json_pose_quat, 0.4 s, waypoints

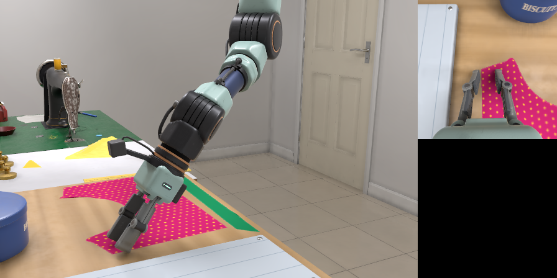R 477 -61 20, 50 -33 -80, -55 -84 0, 31. Base. Camera 1035 395 357, -86 -46 -24, -47 88 0
{"arm": {"position": [0.477, -0.061, 0.020], "rotation": [0.091, 0.908, -0.271, 0.305], "gripper": 0.031}, "base": [0.000, 0.000, 0.000]}

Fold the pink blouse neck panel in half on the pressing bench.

{"arm": {"position": [0.476, -0.063, 0.018], "rotation": [0.091, 0.909, -0.272, 0.304], "gripper": 0.021}}
